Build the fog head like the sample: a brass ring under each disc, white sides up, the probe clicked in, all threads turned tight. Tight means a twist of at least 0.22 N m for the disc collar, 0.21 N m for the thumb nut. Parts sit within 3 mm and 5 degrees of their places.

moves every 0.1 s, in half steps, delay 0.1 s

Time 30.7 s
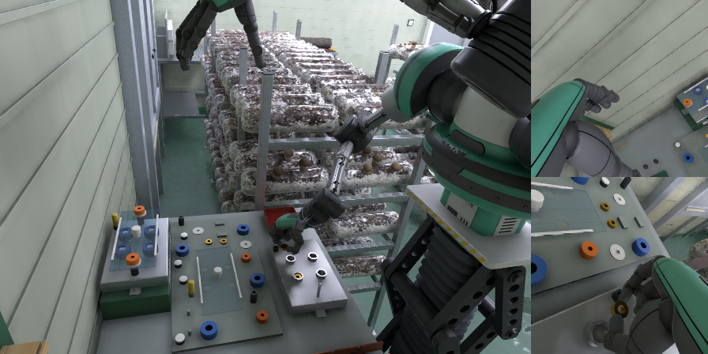C529 R526667445500600500422500563007t518531606i518562608m507545563r490543556l478542551e574602507 L485529396501600500597499523096t515512623i521394624m504394625r487393622l472396602e566513345

R512506487
hold
hold
hold
R502502500
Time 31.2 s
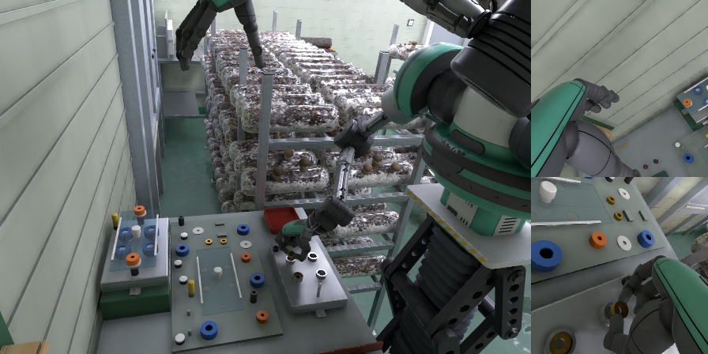C529 R528668443500600500423500564007t518531606i518562608m507545563r490543556l478542551e574603506 L485529396501600500597499523096t515512623i521394624m504394625r487393622l472396602e566513345

R502504500
R502508500
R502508500
R502506500
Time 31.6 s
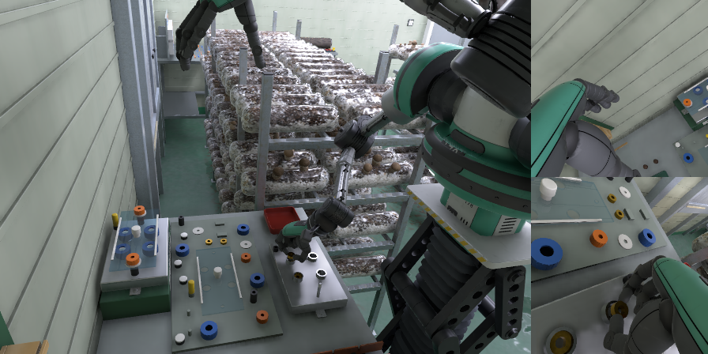C529 R528669443500600500423500564007t518531606i518562608m507545563r490543556l478542551e574603506 L485529396501600500597499523096t515512623i521394624m504394625r487393622l472396602e566513345

R500506500
R500506500
R500506500
R500504500
